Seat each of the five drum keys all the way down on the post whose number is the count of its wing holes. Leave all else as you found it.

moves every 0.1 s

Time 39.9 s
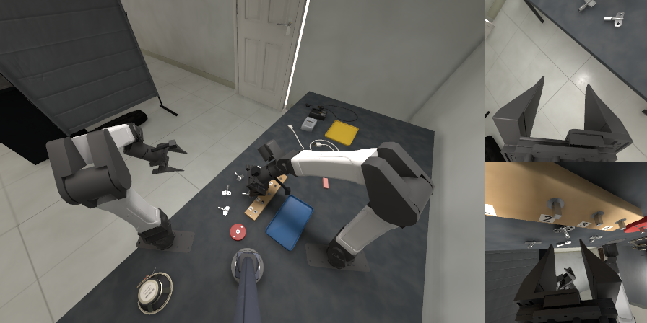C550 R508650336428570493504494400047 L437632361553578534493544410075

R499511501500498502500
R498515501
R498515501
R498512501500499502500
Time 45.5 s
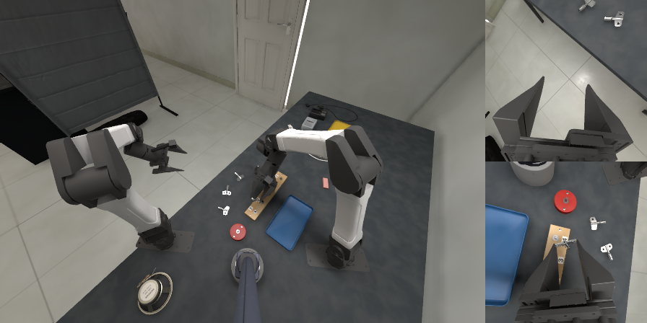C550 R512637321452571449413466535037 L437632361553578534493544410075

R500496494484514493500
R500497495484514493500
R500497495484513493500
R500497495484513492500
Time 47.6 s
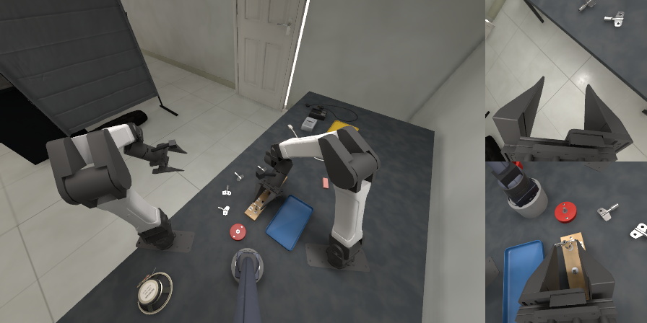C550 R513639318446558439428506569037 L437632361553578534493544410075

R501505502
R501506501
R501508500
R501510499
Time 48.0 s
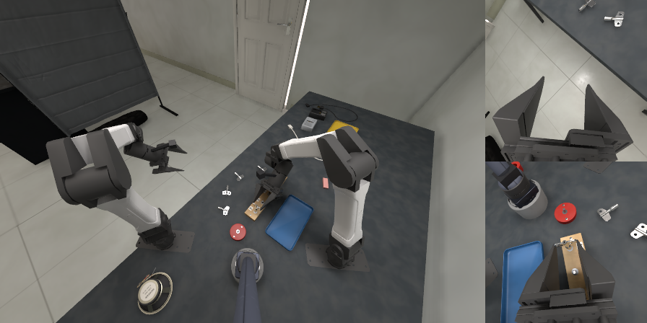C550 R513640318445556438428505569037 L437632361553578534493544410075

R501511499503499498500
R501510499
R501509499502499497500
R501507499
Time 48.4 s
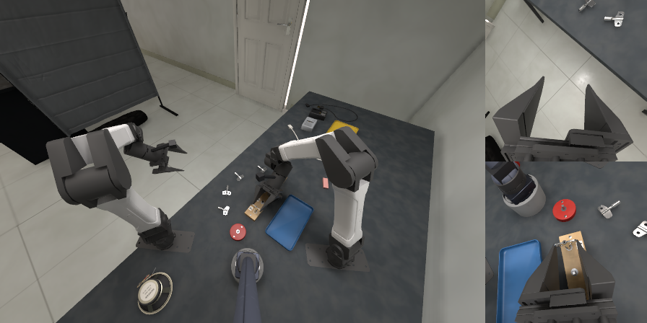C550 R512642317446558439428505569037 L437632361553578534493544410075

hold
R501505500502499498500
hold
R501505500502499498510
R501505500502499498508
hold
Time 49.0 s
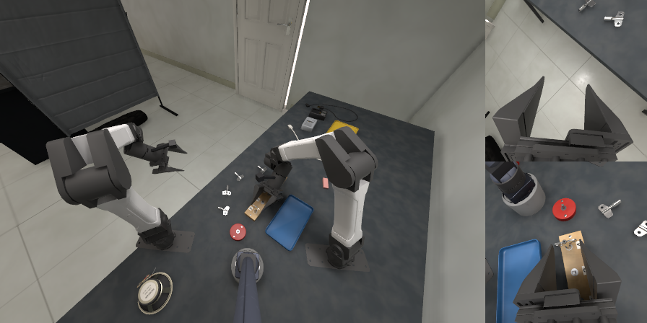C550 R512643317447559439427505569045 L437632361553578534493544410075

R501503500
R501501501
R503490504499501500500
R506480508499501501500
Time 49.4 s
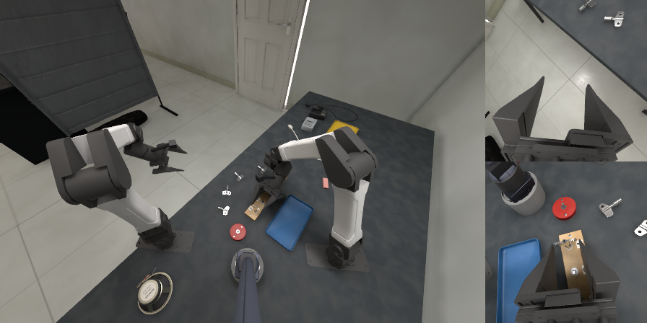C550 R513642317447559439428505569045 L437632361553578534493544410075

R506482511505497502500
R505490514512492503503
R505498514517489503500
R506501514518489503500
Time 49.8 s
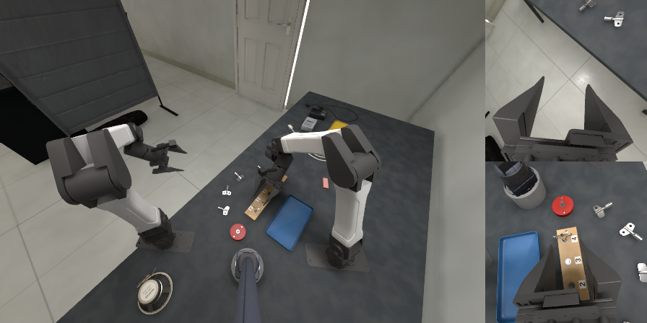C550 R515638322449564443423495563048 L437632361553578534493544410075

R506503514518489502500
R505504515519489502500
R505504516519488502500
R505504517519488503500
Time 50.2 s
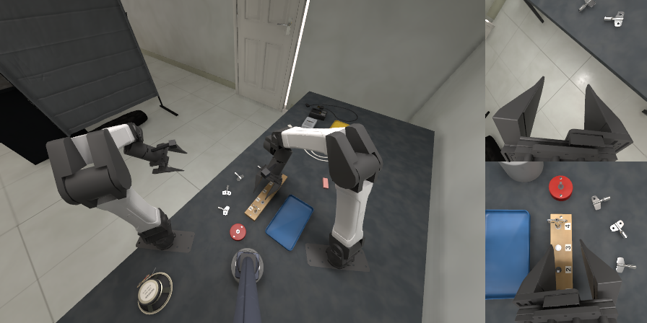C550 R516639328454575453415479549048 L437632361553578534493544410075

R505504517519488503500
R504504516519489503500
R505504516519489502500
R505504516519489502500
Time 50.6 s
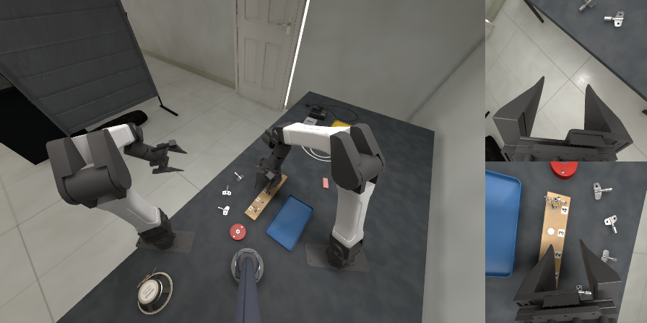C550 R518641334457583465411467530048 L437632361553578534493544410075

R505505516519488502500
R504504516519488503500
R504505516519488502500
R504505516518489502500
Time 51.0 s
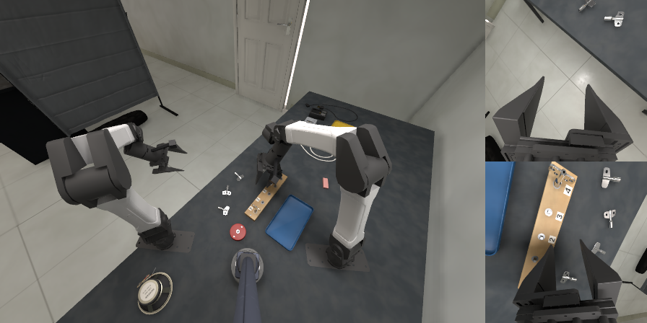C550 R519643340458589480409459508048 L437632361553578534493544410075

R504504516518489502500
R504504516519488503500
R504504516519488502500
R504505516519489502500
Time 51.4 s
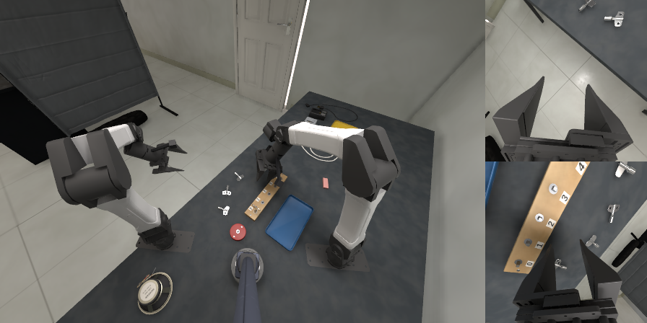C550 R521644346457590495411457485048 L437632361553578534493544410075

R504504516519489502500
R504504516519489502500
R504504517519488502500
R504505517519488502500
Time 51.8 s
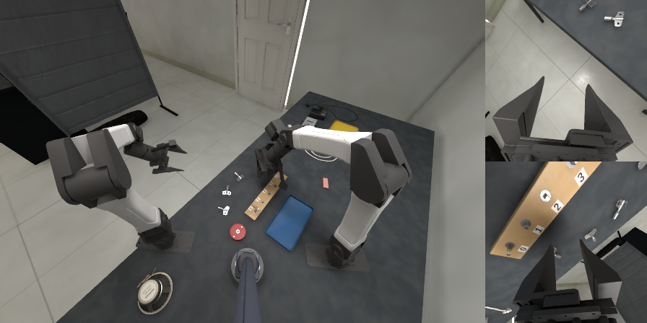C550 R522646351454588510416460463048 L437632361553578534493544410075

R504505517519488503500
R504505517519489503500
R504504517519489502500
R503503517519489502500
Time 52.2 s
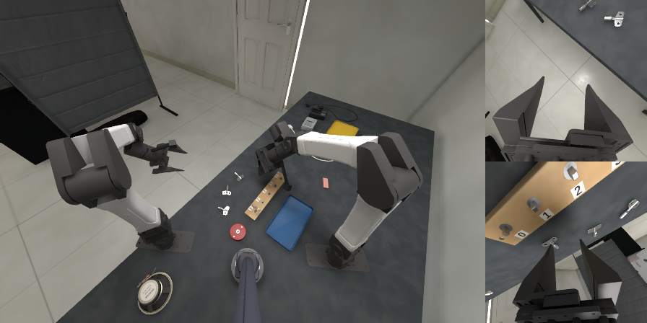C550 R523648357449583522423468445048 L437632361553578534493544410075

R504504517519489502500
R504505516518489503500
R504505516518488503500
R503505516518489503500
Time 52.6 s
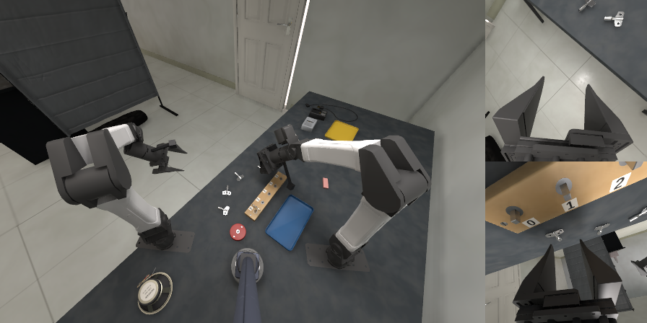C550 R525650363442574534434482427048 L437632361553578534493544410075

R502505514516491502500
R501504511512493502500
R500503507508495501500
R500503504504497501500
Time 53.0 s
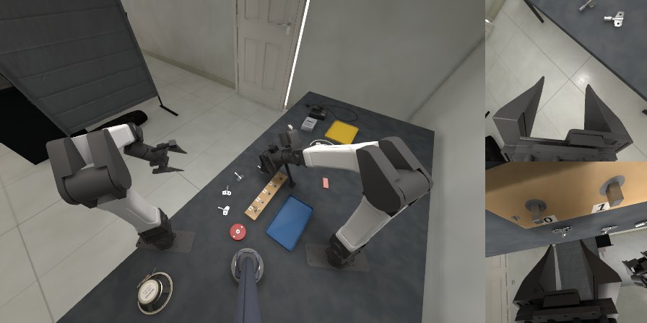C550 R526652368437567540442493419048 L437632361553578534493544410075

hold
hold
hold
R498506502501499501500
